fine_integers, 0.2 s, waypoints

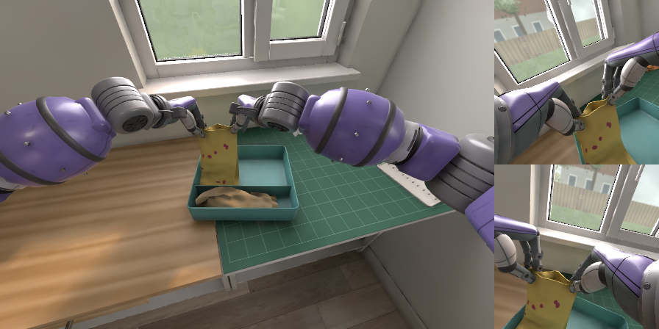R 614 55 216, 22 43 -87, 95 9 29, 0, tips 15 40 126, 21 54 127, 3 52 126, -13 47 121. L 597 143 216, 26 -29 -92, -96 4 -28, 0, tips 16 -36 125, 22 -50 125, 6 -48 126, -13 -47 122. Base. Head 2 45. Camera 168 3 515, 71 3 -71, 4 -100 0
61422,5476,21632,-19023,-22326,-7390,0,1481,4041,12576,2060,5412,12656,334,5229,12637,-1272,4729,12122,59740,14275,21590,20854,-22605,6144,0,1595,-3571,12488,2163,-4967,12548,649,-4759,12614,-1253,-4708,12187,0,0,0,363,7838

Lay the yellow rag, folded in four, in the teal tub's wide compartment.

63341,5533,19640,-18958,-22487,-7652,0,1704,6212,11789,1973,4041,12130,457,4592,12343,-1268,4757,12160,61664,14376,19587,20887,-22731,6379,51,1919,-7092,10733,1851,-2788,11454,473,-3622,11954,-1252,-4729,12186,38,-12,-6,341,7838
